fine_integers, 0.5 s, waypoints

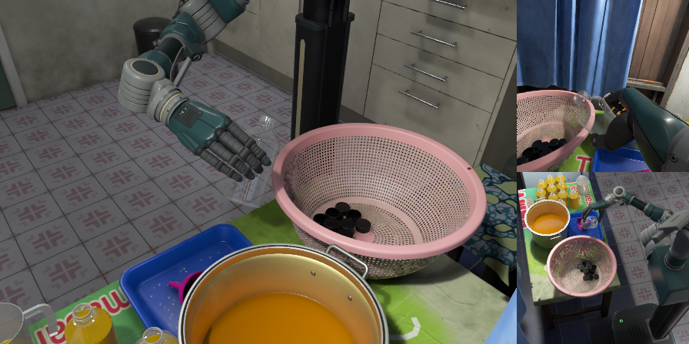R 257 -521 238, 46 50 -73, 88 -17 44, 59, tips 15 15 124, 20 91 127, 4 86 126, -12 85 122, -28 87 109. Camera 744 -883 670, -63 49 -60, 61 79 0
25676,-52055,23809,-20837,-19918,-11348,5903,1512,1457,12447,2038,9080,12677,393,8639,12578,-1227,8536,12163,-2774,8720,10881

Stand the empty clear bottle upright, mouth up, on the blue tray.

23195,-57204,14016,-22877,-11775,-13798,4437,1405,2475,12340,2041,9144,12681,447,7560,12451,-1235,8597,12161,-2773,8724,10879
